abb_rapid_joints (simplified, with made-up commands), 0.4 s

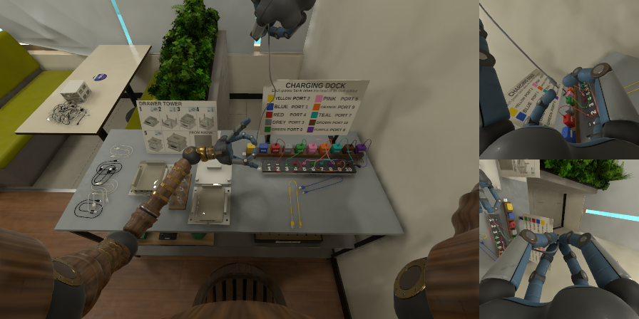R joints 44 110 -64 122 76 -89 121, 679 -76 694, 72 9 -69, 57 -66 50, 11, tips 0 -18 179, 13 0 179, 1 12 179, -16 -1 179. L joints 56 26 -82 92 124 -59 1, 617 -72 277, 4 -98 17, -100 -4 2, 25, tips 0 22 163, 146 0 157, 0 -22 163, -146 0 157. Torso joints 512. Base. Head 0 54. Camera 110 -1 886, 58 0 -81, 0 -100 0
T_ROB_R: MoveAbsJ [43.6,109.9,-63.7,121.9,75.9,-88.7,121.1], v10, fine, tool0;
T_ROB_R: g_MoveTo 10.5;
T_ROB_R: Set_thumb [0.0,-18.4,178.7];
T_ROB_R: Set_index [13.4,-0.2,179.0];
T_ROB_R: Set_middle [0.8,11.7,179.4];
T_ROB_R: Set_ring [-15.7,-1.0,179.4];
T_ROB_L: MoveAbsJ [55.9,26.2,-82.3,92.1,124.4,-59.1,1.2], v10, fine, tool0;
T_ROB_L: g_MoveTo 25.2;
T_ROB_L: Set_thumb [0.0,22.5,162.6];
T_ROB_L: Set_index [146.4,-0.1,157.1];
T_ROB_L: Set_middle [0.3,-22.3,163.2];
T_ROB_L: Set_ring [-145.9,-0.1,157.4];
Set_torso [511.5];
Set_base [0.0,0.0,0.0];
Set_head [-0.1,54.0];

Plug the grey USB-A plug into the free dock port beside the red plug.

T_ROB_R: g_MoveTo 0.3;
T_ROB_R: Set_thumb [0.0,-13.7,176.1];
T_ROB_R: Set_index [5.5,-2.7,175.0];
T_ROB_R: Set_middle [-1.0,7.1,176.8];
T_ROB_R: Set_ring [-7.7,-1.5,175.4];
T_ROB_L: MoveAbsJ [55.4,26.0,-82.1,92.4,124.1,-58.4,1.4], v20, fine, tool0;
T_ROB_L: g_MoveTo 10.0;
T_ROB_L: Set_thumb [0.0,14.0,163.3];
T_ROB_L: Set_index [146.8,-0.1,156.7];
T_ROB_L: Set_middle [0.3,-14.0,163.3];
T_ROB_L: Set_ring [-145.4,-0.1,157.9];
Set_base [-0.1,-0.1,0.0];
